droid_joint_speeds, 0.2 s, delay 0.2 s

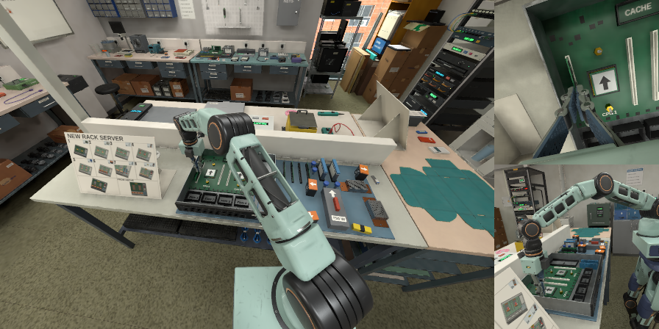R joints -28 65 14 53 -14 63 49, 576 373 55, 0 1 -100, -15 -99 -1, 2. Torso joints 442. Base. Head -1 47. Camera -7 129 698, 69 -1 -73, -2 -100 0

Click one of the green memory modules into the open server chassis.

[0.01, -0.15, 0.01, 0.11, 0.01, 0.03, 0.00, 1.00, 0.000, 0.000, 0.000, 0.00, 0.00, 0.00]
